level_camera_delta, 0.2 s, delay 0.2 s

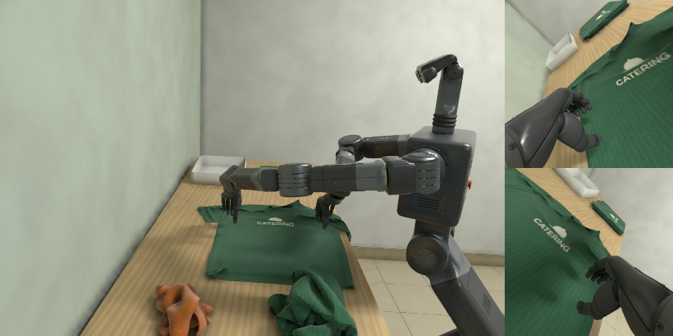R 295 605 1327, -1 100 3, -13 -3 99, 50, tips 15 15 124, 21 79 125, 4 79 125, -13 80 122, -28 81 110. L -39 606 1345, 0 100 3, 5 3 -100, 50, tips 15 -14 124, 21 -79 125, 4 -79 125, -13 -79 121, -28 -82 109. Base. Camera 678, 1 29 96, 100 -5 0

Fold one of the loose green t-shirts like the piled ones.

R500505500500501500499t500500500i500500500r500500500l500500500 L500505501500500500501t500499500i500500500m500500500r500500500l500500500 B500500500
